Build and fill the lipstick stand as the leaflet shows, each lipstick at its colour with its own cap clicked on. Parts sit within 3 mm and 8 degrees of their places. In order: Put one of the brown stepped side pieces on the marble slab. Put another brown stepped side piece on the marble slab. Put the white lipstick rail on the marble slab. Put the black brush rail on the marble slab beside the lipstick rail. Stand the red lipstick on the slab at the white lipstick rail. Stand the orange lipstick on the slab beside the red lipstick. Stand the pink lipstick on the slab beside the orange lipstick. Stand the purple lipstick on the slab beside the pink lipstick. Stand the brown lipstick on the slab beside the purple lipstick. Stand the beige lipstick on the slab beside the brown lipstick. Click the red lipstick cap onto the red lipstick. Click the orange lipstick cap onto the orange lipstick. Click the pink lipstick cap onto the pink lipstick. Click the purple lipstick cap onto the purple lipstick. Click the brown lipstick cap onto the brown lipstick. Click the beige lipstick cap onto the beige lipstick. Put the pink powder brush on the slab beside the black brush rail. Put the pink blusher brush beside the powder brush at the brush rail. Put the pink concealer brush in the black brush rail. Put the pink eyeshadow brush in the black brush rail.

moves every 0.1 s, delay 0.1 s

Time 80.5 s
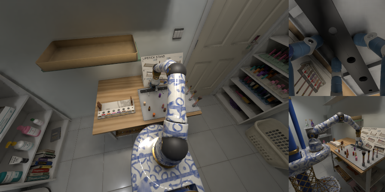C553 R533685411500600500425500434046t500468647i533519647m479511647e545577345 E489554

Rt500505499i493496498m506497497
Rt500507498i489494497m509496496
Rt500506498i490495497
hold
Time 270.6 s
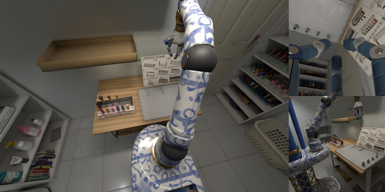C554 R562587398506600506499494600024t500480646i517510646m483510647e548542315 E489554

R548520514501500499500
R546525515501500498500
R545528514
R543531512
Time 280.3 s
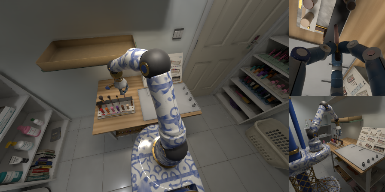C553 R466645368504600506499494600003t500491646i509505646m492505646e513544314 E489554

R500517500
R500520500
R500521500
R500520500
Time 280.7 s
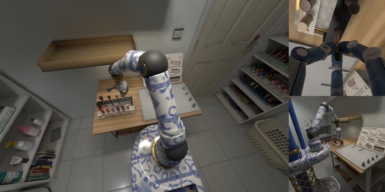C553 R466653368504600506499494600003t500491646i509505646m492505646e511547317 E489554

R500516500
R501511500
R501506500
R500503500
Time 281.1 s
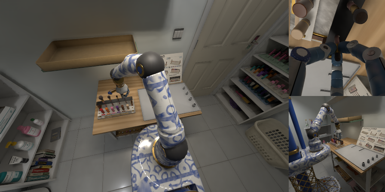C553 R466660368504600506499494600003t500491646i509505646m492505646e510548319 E489554

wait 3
Rt500504498i493496497m506497497
Rt500501500i499500500m501500500
Rt500499500i501500500m499500500
Rt500498500i501501500m499501500
Rt500498499i502501499m498501499
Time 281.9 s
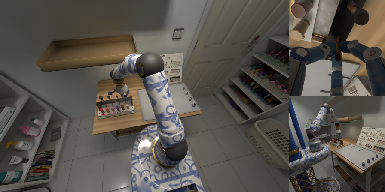C553 R466660368504600506499494600007t500489646i511506647m491506647e510549319 E489554

Rt500497500i502501500
Ri502501500m498501500
Rt500498500m497501500
R500496500t500496500i503502500m496502500
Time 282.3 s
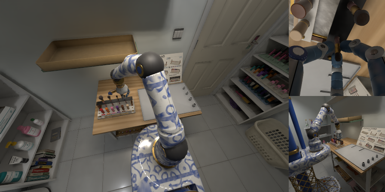C553 R466660368504600506499494600012t500486646i512507646m489507646e510549319 E489554

R500489500m496502500
R501478500m497502501
R502467500
R508461498499500500500t500494500i505503500m495503500
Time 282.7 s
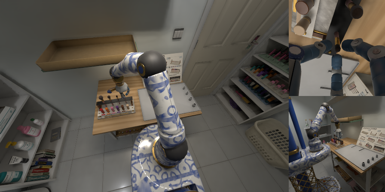C553 R466651368504600507499493600019t500483646i515509646m485509646e512545315 E489554

R517458496t500488500i510505500m490506500
R528462494498500500500t500484500i514508500m486508500
R539470492498500501500t500482500i516509500m484509500
R546478491498500501500t500485500i515508500m486508500
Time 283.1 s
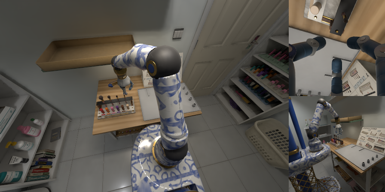C553 R480634365502600505499495600054t500464646i530517646m470517646e522537306 E489554

R550485491498500500500
R551492490497500500500i505503500
R552496490
R550498490498501500500
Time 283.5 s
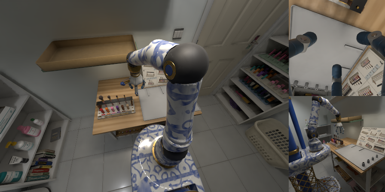C553 R499631361501600503499497600069t500457646i537521646m464521646e530531294 E489554

R546500491498500500500
R539501493498500500500
R529502495
R519503497
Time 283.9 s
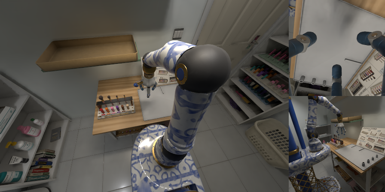C553 R516631358500600501499499600069t500457646i537521646m463521646e534529289 E489554

R509504498
R503503499
hold
hold
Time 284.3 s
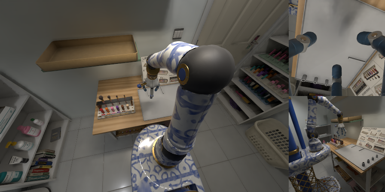C553 R518632357500600500499500600069t500457646i537521646m463521646e534529288 E489554

hold
hold
hold
hold
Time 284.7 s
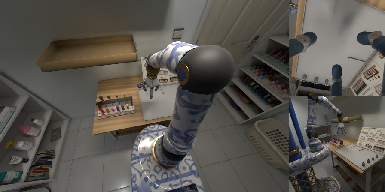C553 R518632357500600500499500600069t500457646i537521646m463521646e534529288 E489554

hold
hold
hold
hold
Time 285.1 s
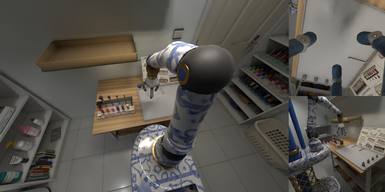C553 R518632357500600500499500600069t500457646i537521646m463521646e534529288 E489554

done
